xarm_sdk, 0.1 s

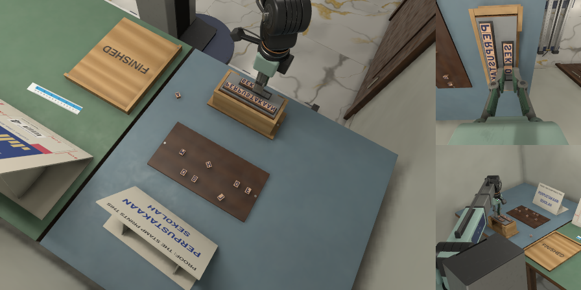R 525 -531 123, 0 0 -100, 0 100 0, 15. Camera 603 -979 743, -13 36 -92, 86 50 7
arm.set_servo_cartesian([525.0, -530.6, 123.0, 180.0, 0.0, 180.0])
arm.set_gripper_position(132)

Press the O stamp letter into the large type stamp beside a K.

arm.set_servo_cartesian([525.0, -530.6, 122.5, 180.0, -0.1, 180.1])
arm.set_gripper_position(1)
